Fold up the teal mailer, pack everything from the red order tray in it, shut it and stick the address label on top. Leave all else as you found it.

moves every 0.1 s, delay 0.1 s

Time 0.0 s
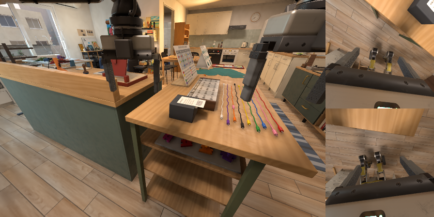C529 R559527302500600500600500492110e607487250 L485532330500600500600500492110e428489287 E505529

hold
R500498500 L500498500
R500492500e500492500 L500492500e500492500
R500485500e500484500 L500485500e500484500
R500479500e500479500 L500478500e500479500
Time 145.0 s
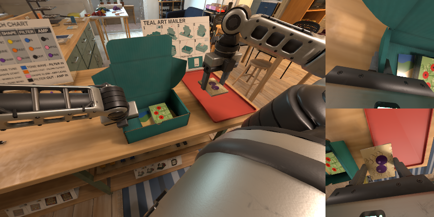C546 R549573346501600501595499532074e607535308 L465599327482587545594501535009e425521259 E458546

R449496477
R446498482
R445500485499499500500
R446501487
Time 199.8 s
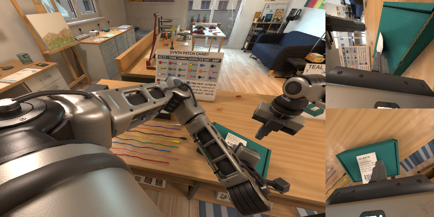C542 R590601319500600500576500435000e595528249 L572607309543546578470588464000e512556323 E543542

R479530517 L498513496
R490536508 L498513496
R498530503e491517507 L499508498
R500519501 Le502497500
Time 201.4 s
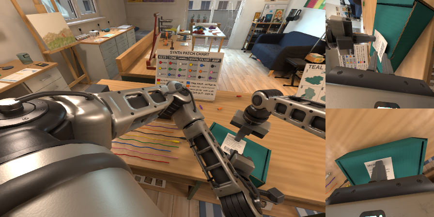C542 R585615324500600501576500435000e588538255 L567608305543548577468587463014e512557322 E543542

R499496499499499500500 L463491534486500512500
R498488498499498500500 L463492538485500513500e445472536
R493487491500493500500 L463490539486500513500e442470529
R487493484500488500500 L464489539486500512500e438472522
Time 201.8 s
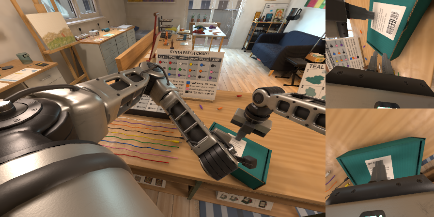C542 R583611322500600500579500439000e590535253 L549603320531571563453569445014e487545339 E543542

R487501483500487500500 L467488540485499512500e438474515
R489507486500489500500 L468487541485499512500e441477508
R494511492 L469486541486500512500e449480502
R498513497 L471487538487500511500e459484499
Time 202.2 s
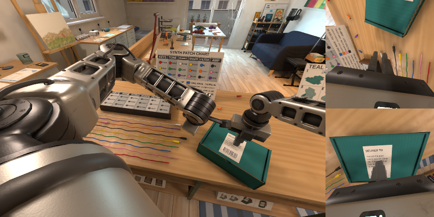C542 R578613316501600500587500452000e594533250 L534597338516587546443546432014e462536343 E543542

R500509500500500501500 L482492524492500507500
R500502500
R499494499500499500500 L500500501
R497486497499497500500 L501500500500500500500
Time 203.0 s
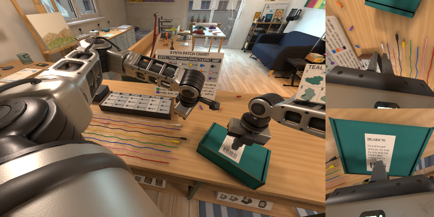C542 R573612311500600500594500465000e597530248 L530596344511591539440537429014e456534343 E543542

R495512494
R498514498
R500509500
R500503500e498499502
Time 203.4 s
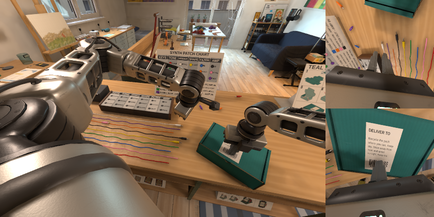C542 R572616309500600501595500470000e597532248 L530596344511591539440537429014e456534343 E543542

hold
hold
hold
R500488499499499501540 L500500500500500500526
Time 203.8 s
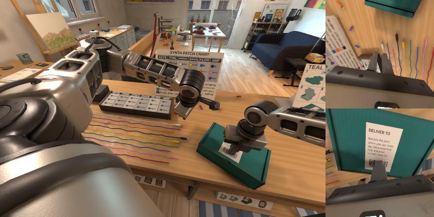C542 R572616309501600501595500470000e597531248 L530596344511591539440537429014e456534343 E543542

R502473497
R509462489500498500500
R516461479500497500500e518473476
R524465472500497500500e521473468 L500500500
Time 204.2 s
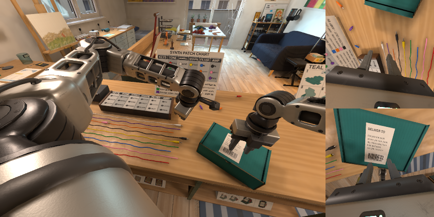C542 R576601304500600500596500473040e602523241 L530596344511591539440537429040e456534343 E543542

R529472467500496500500e523480463
R531477465500496500500e522484460
R532479465499496500500
R533480464499497500500
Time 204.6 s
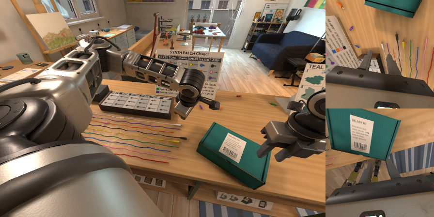C542 R589590290500600501598500478040e611515224 L530595344511591539440537429040e456534343 E543542

R531482467499497500500
R519489479
R506496493
R501500500500500500500
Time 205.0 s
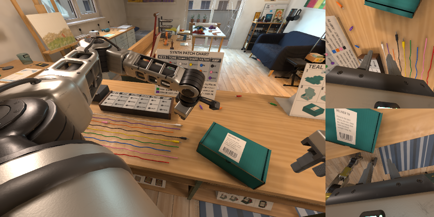C542 R597585280500600500598500481040e615513213 L530595344511591539440537429040e455534343 E543542

hold
hold
hold
hold
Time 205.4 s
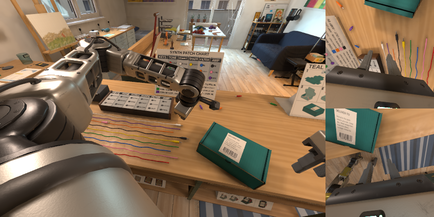C542 R597585281500600500598500481040e615513212 L530595344511591539440537429040e456534343 E543542

hold
hold
hold
hold
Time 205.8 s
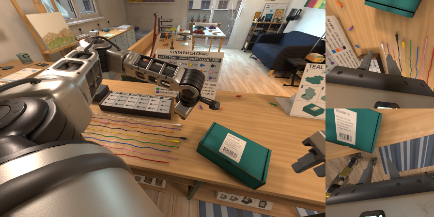C542 R597585281500600500598500481040e615513212 L530595344511591539440537429040e456534343 E543542

hold
hold
hold
hold
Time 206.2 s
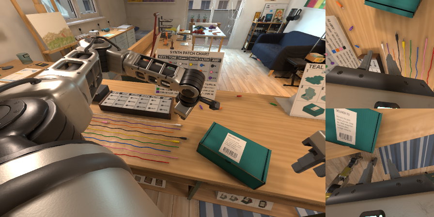C542 R597585281500600500598500481040e615513212 L530595344511591539440537429040e456534343 E543542

done
